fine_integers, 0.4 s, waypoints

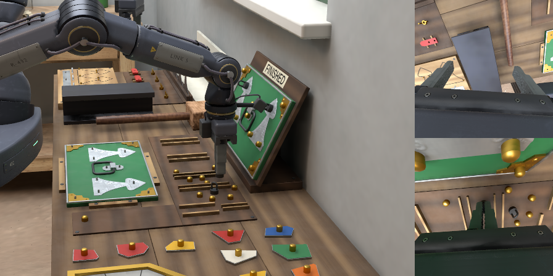R 630 -3 34, 0 0 -100, 33 -95 0, 3. L 330 451 228, 0 0 -100, 0 -100 0, 110. Base. Camera 775 -1411 590, -12 94 -32, 99 13 1
63003,-296,3388,30981,5204,57,306,33024,45066,22758,31401,-2,-34,11000,0,0,0

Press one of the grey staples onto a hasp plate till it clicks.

56263,-2307,6930,30992,5213,58,0,32981,45064,22776,31403,-3,-23,11000,-6,-6,-1
